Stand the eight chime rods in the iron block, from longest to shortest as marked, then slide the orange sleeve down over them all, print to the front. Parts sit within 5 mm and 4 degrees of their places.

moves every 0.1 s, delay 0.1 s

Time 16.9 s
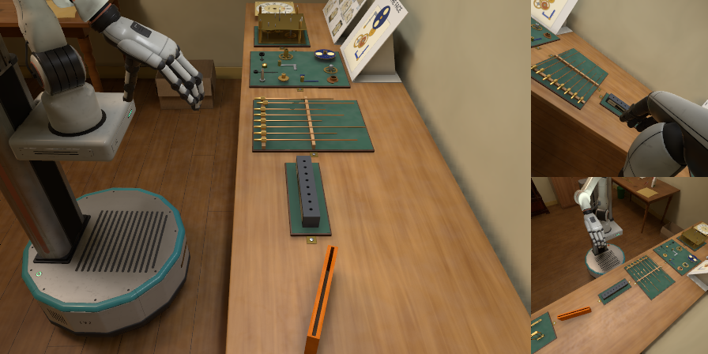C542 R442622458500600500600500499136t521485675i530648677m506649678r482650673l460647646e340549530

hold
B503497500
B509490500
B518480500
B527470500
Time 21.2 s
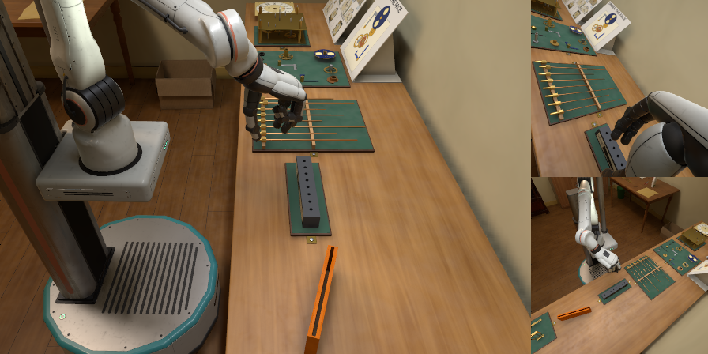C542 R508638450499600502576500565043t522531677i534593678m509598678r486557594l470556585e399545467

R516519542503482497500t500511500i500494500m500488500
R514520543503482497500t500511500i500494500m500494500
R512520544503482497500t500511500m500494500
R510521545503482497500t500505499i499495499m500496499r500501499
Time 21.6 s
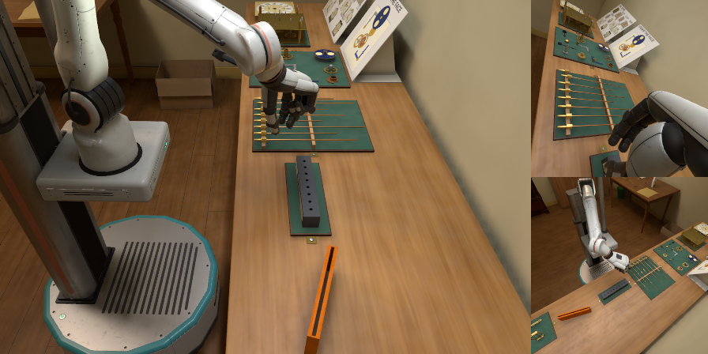C542 R515648471501600504553496585015t522547677i534582678m509584678r486557594l470556585e410547464

R508522546504483497500t500501500i500499500m500498500
R506522547504483498500t500501500m500499500
R503522546504483498500t501512497i499495498m500495498r500500498l501500498
R501523547504483497500t500501500i500500499m500499500r500500501l501500500
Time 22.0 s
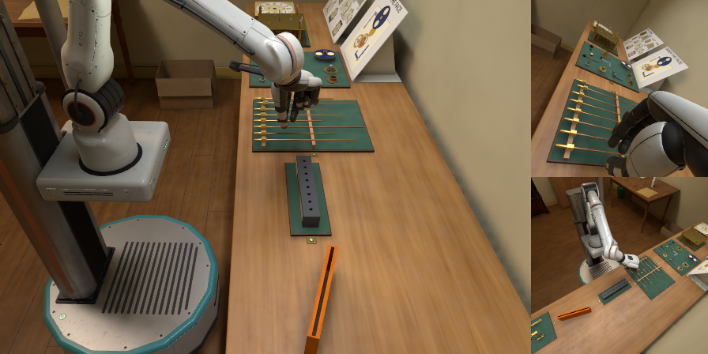C542 R519658492501600508528492596007t522552676i533580678m509580677r486557593l470556584e422550465

R499523547504484497500t499500500i500502500r500500501l500500501
R496522544504485497500t499497501
R495519539504487498500m500501500
R496515531504490498500t500500501
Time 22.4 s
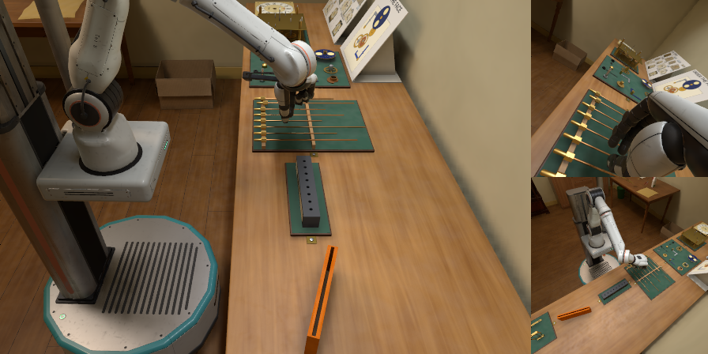C542 R518666509502599512508488599008t521552676i533581678m509581678r486557594l470556585e432554469

R497510521503493498500
R497505512502496499500
hold
R499500500
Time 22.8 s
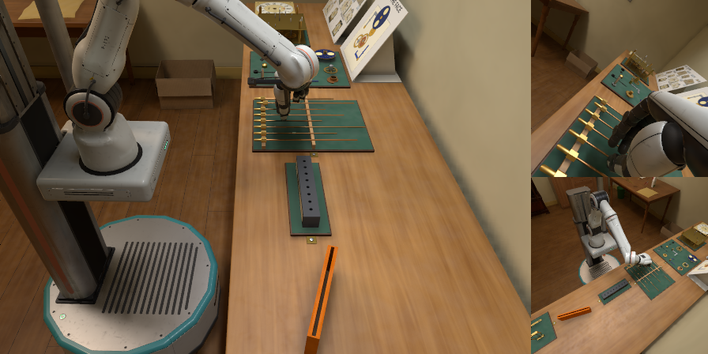C542 R517670518502599515498485599008t521552677i533581678m509581678r486557594l470556585e436555471

hold
hold
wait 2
R498498499
hold
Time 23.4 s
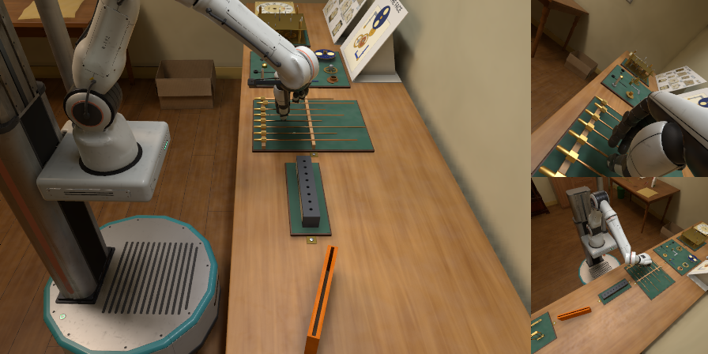C542 R517670518502599515498485599008t521552677i533581678m509581678r486557594l470556585e435555471

hold
hold
R499502500
R499506501
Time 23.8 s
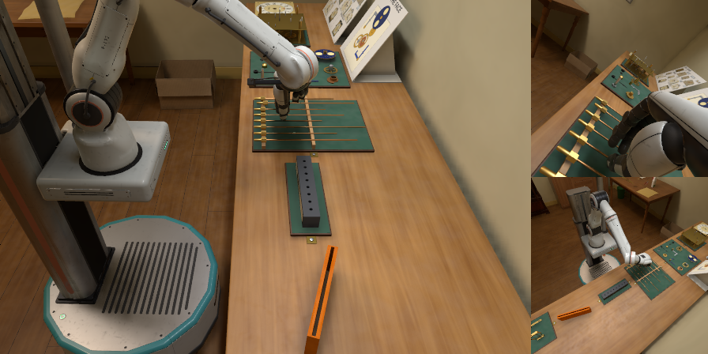C542 R517671518502599515498485599008t521552677i533581678m509581678r486557594l470556585e436555471

R499512502
R499515502
R499513500
R499509499501500499500t500504499i500498500m500498500
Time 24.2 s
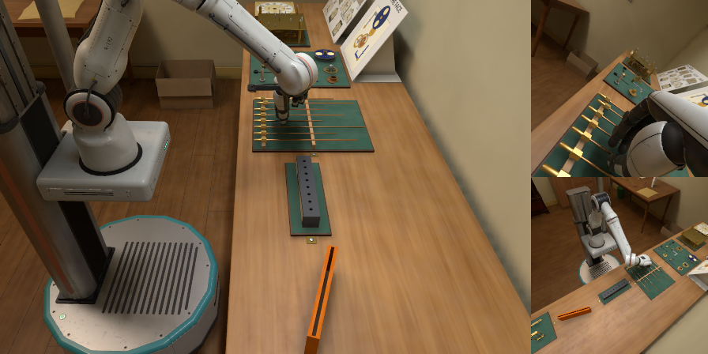C542 R517677519502599515498485599008t521552677i533581678m509581678r486557594l470556585e439557471

R500503499t500506499i500496500m500495500
Rt500505500i500496500
Rt500501500i500496500m500495500
Rt500501499i500499499m500499499
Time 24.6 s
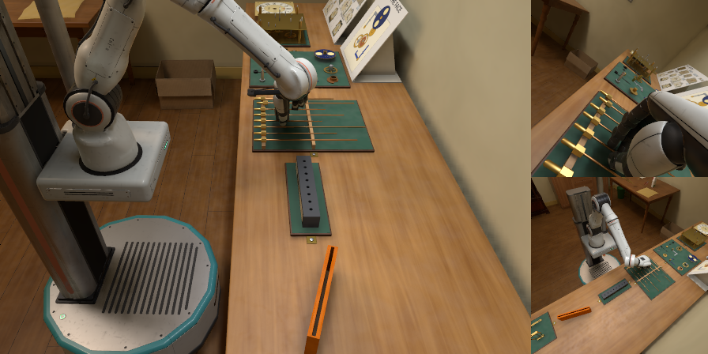C542 R517677519503599516498484599001t521555677i534578678m509577679r486557594l470556585e439557471

Rt501507497i499497499m500497498r500500497l501500498
Rt501514495i499496498m500495497r500500496l501500496
Rt501515495i499494498m499494497r500500496
Rt501513496r500500496l501501496
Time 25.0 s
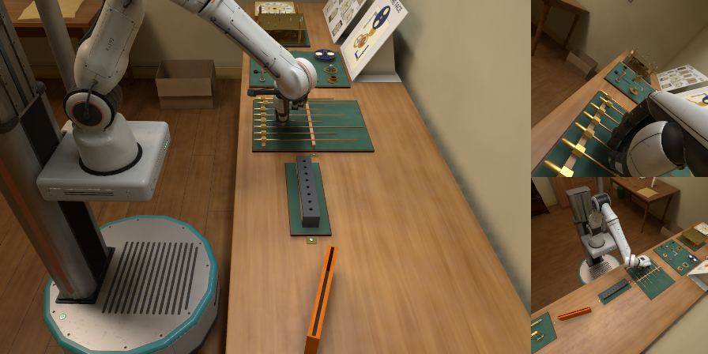C542 R517678518503599516498484599000t521557676i534578678m509577678r486557590l470556581e439557471

Rm499493497r500500496l501501496
R499496500r499500496
R499493500r499501496l500501497
R499488499499501499500
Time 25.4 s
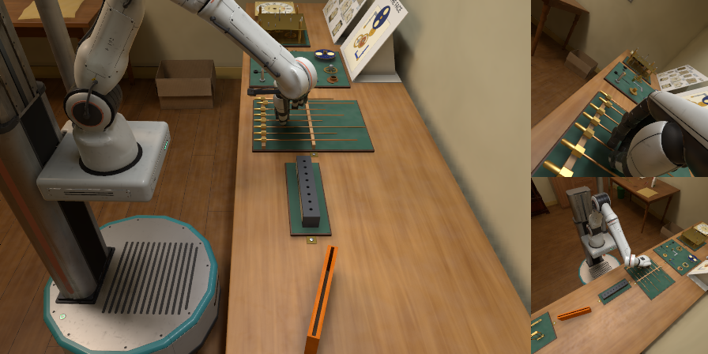C542 R517676519503599516498484599000t521557676i534578678m508577678r486558584l470558576e439557471

R499484497497502498500m500494497r500501496l500501497
R499480495495504497500
R499478492493507495500r500501497l500501497
R499479488491509494500
